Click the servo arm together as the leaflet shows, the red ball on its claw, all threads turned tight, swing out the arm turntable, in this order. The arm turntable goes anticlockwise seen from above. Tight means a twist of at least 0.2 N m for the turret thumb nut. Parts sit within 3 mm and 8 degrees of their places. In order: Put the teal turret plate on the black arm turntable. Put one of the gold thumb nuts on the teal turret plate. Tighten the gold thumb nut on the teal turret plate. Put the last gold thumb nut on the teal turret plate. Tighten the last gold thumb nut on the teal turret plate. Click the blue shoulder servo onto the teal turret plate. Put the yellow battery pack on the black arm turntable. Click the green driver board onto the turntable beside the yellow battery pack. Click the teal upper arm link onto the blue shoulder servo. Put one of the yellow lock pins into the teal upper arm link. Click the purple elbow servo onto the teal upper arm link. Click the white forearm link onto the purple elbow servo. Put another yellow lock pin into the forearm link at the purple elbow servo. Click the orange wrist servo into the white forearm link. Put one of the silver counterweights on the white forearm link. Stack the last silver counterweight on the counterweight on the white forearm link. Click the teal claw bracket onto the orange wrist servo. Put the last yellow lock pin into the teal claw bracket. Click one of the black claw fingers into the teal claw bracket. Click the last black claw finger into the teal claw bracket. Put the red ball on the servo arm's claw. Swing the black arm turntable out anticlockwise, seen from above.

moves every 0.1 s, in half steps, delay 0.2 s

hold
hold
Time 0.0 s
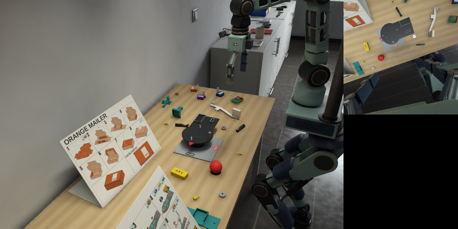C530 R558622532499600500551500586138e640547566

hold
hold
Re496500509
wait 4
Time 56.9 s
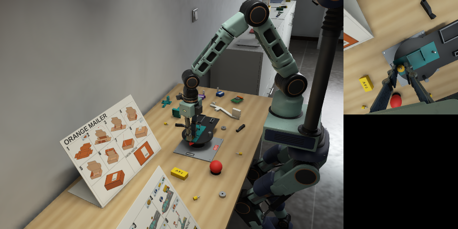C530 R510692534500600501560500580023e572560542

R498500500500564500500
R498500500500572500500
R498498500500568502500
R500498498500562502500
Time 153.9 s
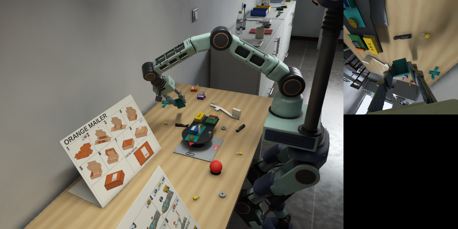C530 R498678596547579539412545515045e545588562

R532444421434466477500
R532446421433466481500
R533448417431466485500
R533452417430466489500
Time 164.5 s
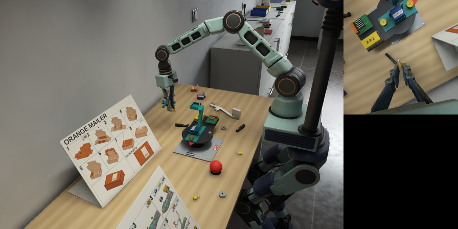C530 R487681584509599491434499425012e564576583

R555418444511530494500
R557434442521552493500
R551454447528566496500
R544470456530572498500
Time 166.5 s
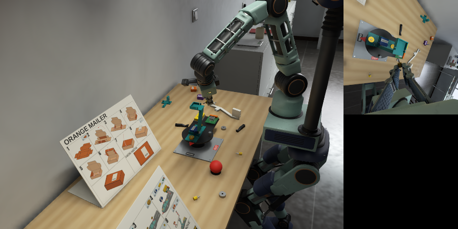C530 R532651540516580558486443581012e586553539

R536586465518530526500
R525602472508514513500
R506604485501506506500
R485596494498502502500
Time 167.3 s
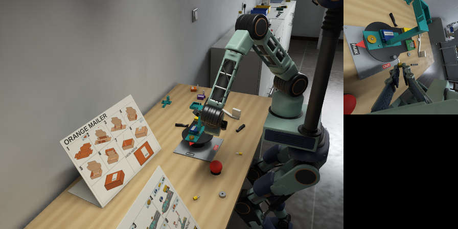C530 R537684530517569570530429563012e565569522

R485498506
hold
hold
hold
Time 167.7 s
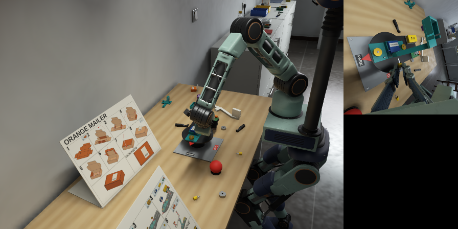C530 R530686534517570569531430564012e562571523

hold
R498498502500500498500
R496498503
R494498503498500498500
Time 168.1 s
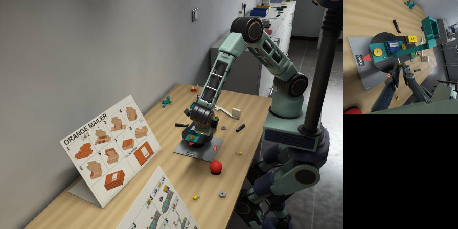C530 R530686534516570569531430564012e562571523

R494500503
R494500503
hold
R494500503
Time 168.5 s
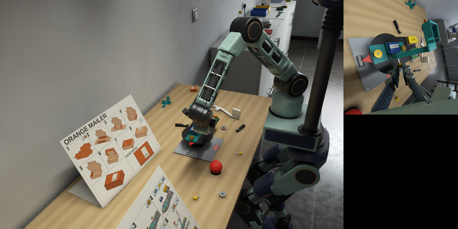C530 R528685534517571569530430565012e562571524

R492500503
hold
hold
hold
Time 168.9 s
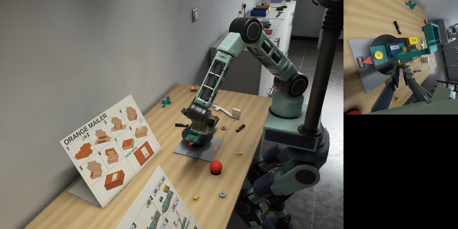C530 R527686535518571569530430565012e561572525

R492500503
R485500506
R485498506
R489498506
hold
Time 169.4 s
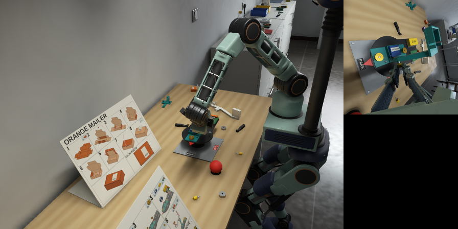C530 R526686536518571569530430565012e560572525

hold
R496500501502498500512
hold
hold
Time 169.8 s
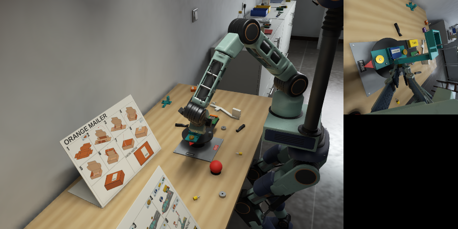C530 R525686536518571568530430565012e560573525

hold
R502500500
hold
hold
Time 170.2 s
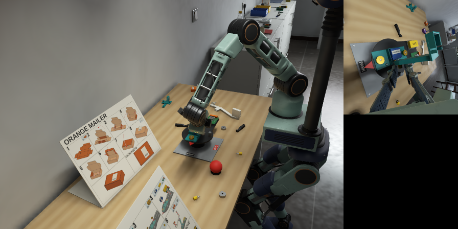C530 R524686536517570569529429564024e560573525

R506482483
R512462468
R510434472
R504410487500500500532
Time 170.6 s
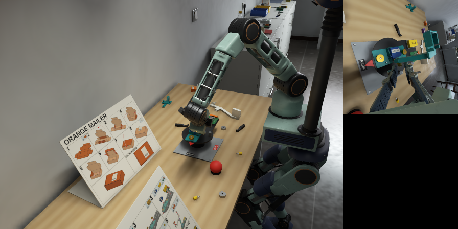C530 R525683534517570569529429564024e561572524

R500394502498498498500
R502394514493494495500
R503408538484482484500
R502428562472468475500
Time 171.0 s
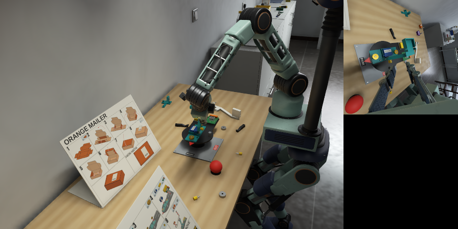C530 R526663532516571568528430566043e570564527

R503452582464454471500
R504474592460446471500
R505490594458442471500
R505498596458438475500
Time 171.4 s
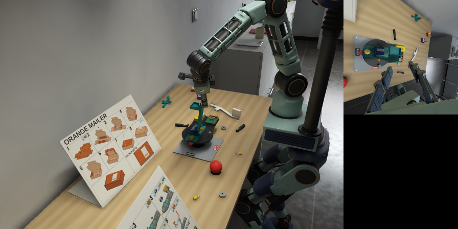C530 R527649546513583555495445584056e586553540

R505502594461436481500
R504504592462436485500
R502506593462434489500
R503510596465434493500
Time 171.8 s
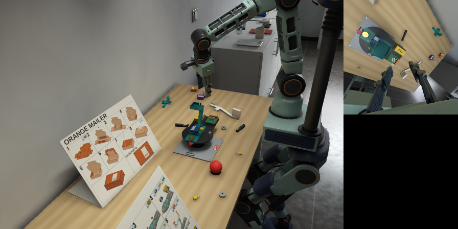C530 R528649567507595532448476582056e602548548

R504516606469438498500
R505526614472442502500
R506536618478456503500
R506546618488470504500
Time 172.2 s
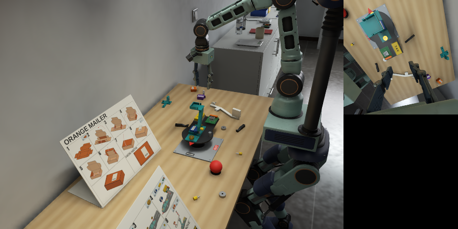C530 R528651587503599511418496557056e603548554

R505554612496484503500
R505558612
R505560612
R505560610
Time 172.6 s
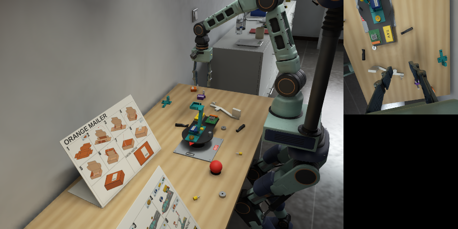C530 R529660612500600500407500536056e594552567

R507562612
R505564612
R504562608
R504562604
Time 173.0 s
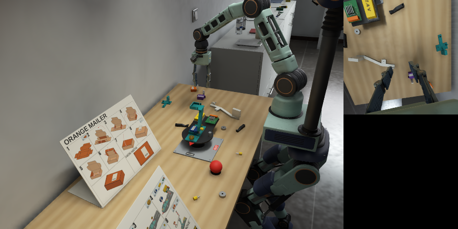C530 R531675640500600499407500536056e585561583

R502560589
R501556568
R499544538
R498532514502498500500
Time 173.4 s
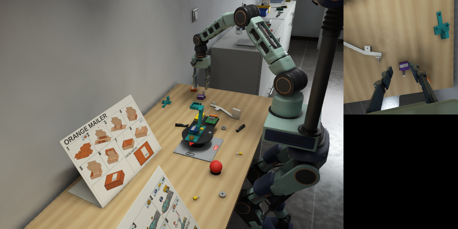C530 R532689662500600499407500536056e579575600

R496516503
hold
hold
hold
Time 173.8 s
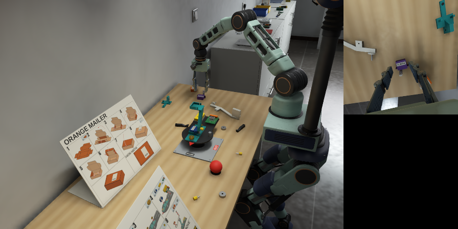C530 R532695665500600500406500535056e578581605

hold
R500518502
R500534502500502500500
R500540502
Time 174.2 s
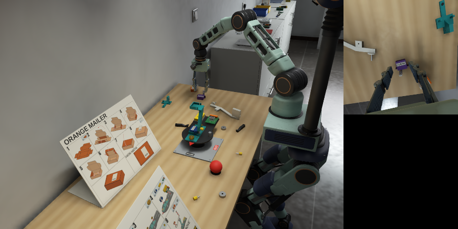C530 R532695665500600500406500535056e577581605

R500536502
R500528502
R500518500
R500508500
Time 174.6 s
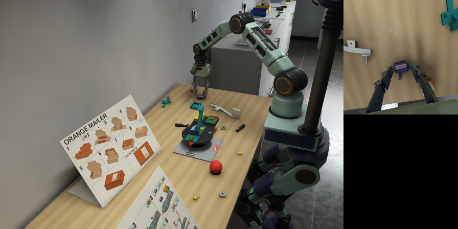C530 R532703666500600500407500536056e576585607

hold
hold
hold
R500500500502500500460
R500500500500500500460
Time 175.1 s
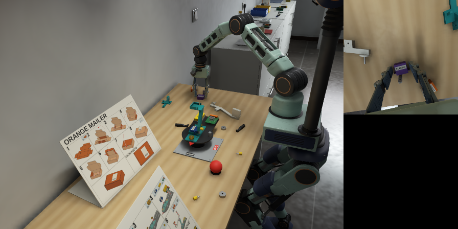C530 R532705666500600500407500536056e576586608

R500500500500500500460
R500500500500500500460
R500500498500500500460
hold
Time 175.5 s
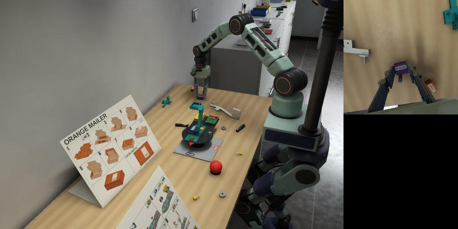C530 R532705666500600500407500536039e575586608

R500500500
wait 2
R500476498500502500500
R498452488500504500500
R495444462500514500500
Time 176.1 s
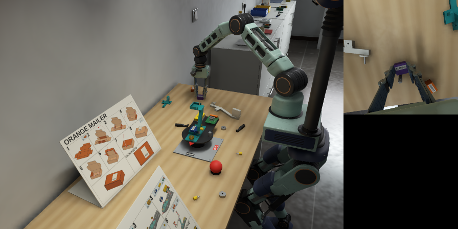C530 R532704666500600500407500536039e575586607

R491450433500526500500
R486448407500536500500
R486444393500542500500
R485442387498546498500
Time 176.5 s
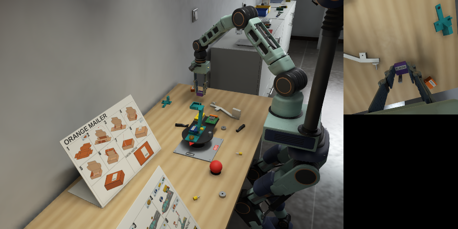C530 R530693655499600501413499549039e577577600

R483442387498546498500
R483444387498546498500
R485442385498544498500
R485442385498544498500
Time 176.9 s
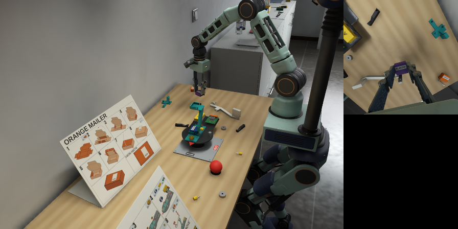C530 R527680631499600501435498576039e580563581

R483444387498544500500
R483444387498546500500
R483442385498546498500
R485442385498546498500
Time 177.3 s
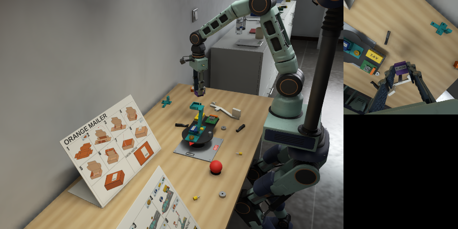C530 R523668606499600501464499593039e586554565

R483442385498546500500
R483442387498544500500
R483444387498544498500
R483452391498542500500
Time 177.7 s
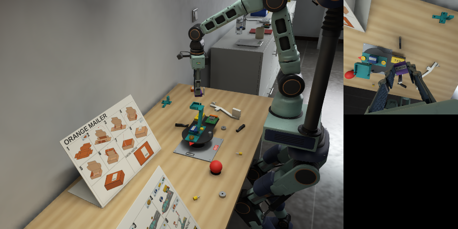C530 R521657584499600501494499600039e595550554

R484462399498540500500
R487486417498536500500
R490510441498530500500
R494522469498520500500
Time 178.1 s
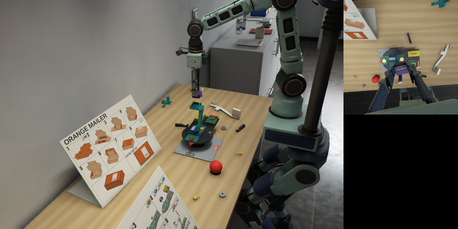C530 R517646558499600501529500596039e600548549

R499522490500512500500
R500514500
hold
hold
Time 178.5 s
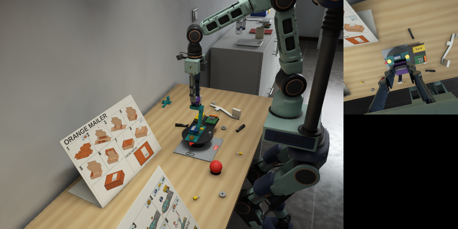C530 R516650552500600500542500591039e598549548

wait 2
R498508502
R499514504
R498512502
R500506500
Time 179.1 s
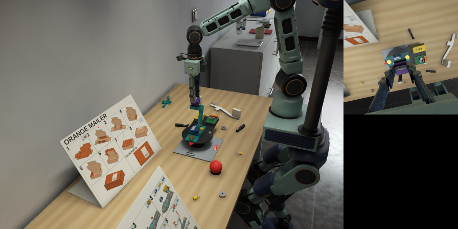C530 R516651552499600500541500591039e598549548

R500504500
R500506500
R500506500
R500508500
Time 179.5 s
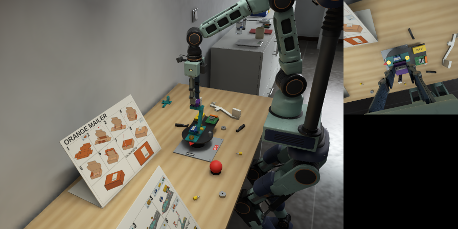C530 R516653552499600500541500591039e597549548

hold
hold
hold
R498508502
R500514502
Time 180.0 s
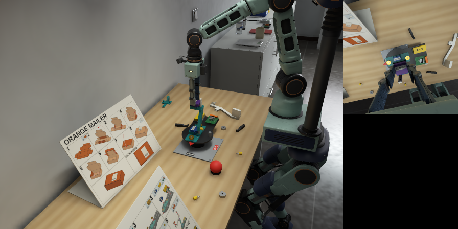C530 R516654552499600500541500591039e596549548

R500516502
R500516500
R498520502
R500524502
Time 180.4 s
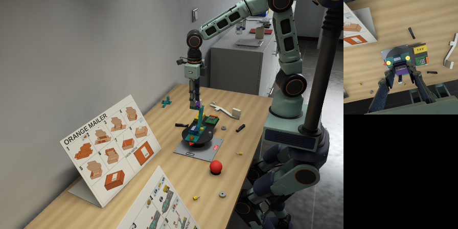C530 R516655552499600500541501591039e596549548

R500526502
R500524500
R500516500
R500508502
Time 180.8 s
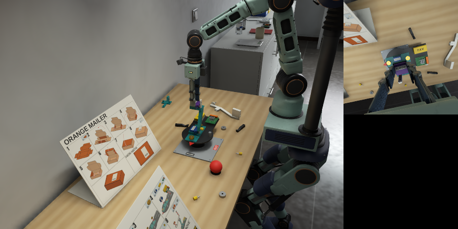C530 R516656552499600500541501591039e595549548

R500506502
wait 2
R500500502
R500496502
hold
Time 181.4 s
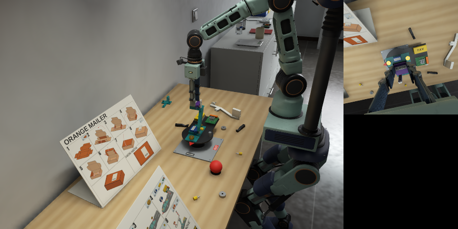C530 R516656552499600500541501591039e596549548

hold
R500498502500500498512
R500500502
hold
hold
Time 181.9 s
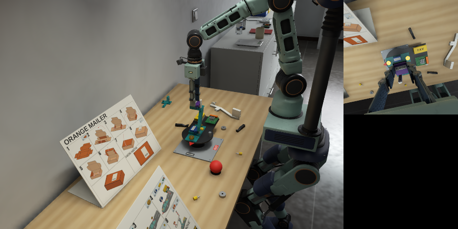C530 R516655552499600500541501591042e596549548

hold
hold
hold
R500476500
R502456502500502500500
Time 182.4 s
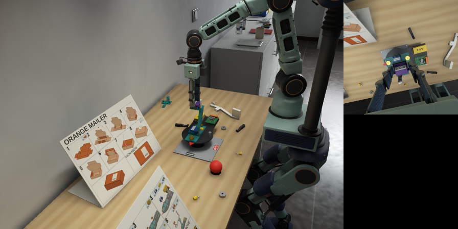C530 R516655552500600500541500591051e596549548

R511458509498508502500
R523474519495516505500
R541498535487528510500
R555520549482538513517
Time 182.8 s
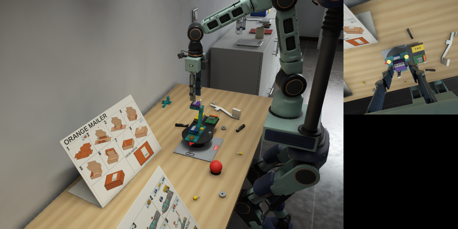C530 R517648554498600499545502589051e600548548

R571532561476546513500
R580536568471552512500
R582538572469554510500
R582540572467554508500
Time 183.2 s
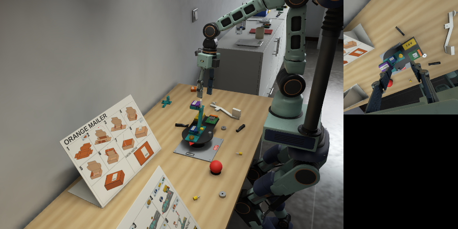C530 R531653565487598485569520570068e613546549

R582538572464552505500
R582536572464552501500
R583538574462550499500
R582540572459548497500
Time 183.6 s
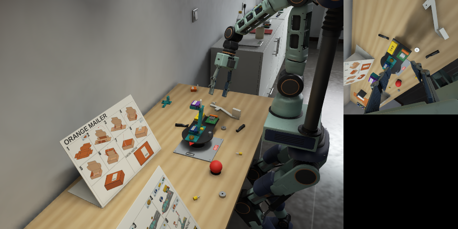C530 R549661581471590468588538529068e619546551

R582544572457546496500e400532596
R580550572455546492500
R571560563452544490500
R562570552450540489500
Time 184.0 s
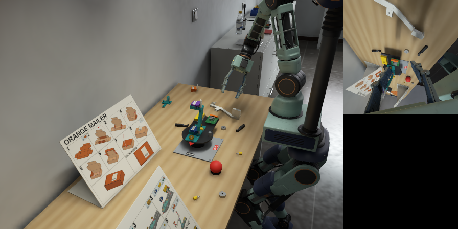C530 R567670597458578454590539482068e602550567

R550580542450536489500
R536582529454532490500
R525574519462524491500
R516560514473518492500
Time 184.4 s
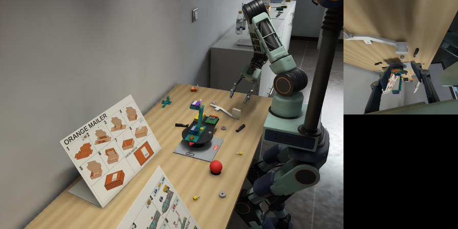C530 R580686608447561441582518445068e588571600

R509540507483512492500
R506524503489506495500
R502510502
R500504500500502498500
